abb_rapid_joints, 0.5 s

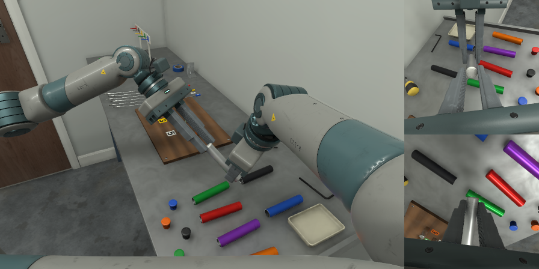R joints -38 103 29 110 -74 56 130, 546 -461 97, 27 29 -92, -93 31 -18, 21. L joints 69 -15 -57 69 -103 71 -36, 561 -382 156, -13 -75 -65, -97 24 -8, 22. Torso joints 618. Camera 98 -527 542, 76 25 -60, 32 -95 1
T_ROB_R: MoveAbsJ [-38.1,103.4,29.5,110.2,-74.3,55.9,129.9], vmax, fine, tool0;
T_ROB_R: g_MoveTo 20.9;
T_ROB_L: MoveAbsJ [68.8,-15.4,-56.9,68.5,-102.6,70.8,-35.5], vmax, fine, tool0;
T_ROB_L: g_MoveTo 21.8;
Set_torso [617.8];

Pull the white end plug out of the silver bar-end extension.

T_ROB_R: MoveAbsJ [-38.0,103.3,29.3,110.5,-75.0,55.7,130.5], vmax, fine, tool0;
T_ROB_R: g_MoveTo 0.0;
T_ROB_L: MoveAbsJ [67.1,-16.0,-53.5,69.7,-105.8,73.8,19.0], vmax, fine, tool0;
T_ROB_L: g_MoveTo 0.0;
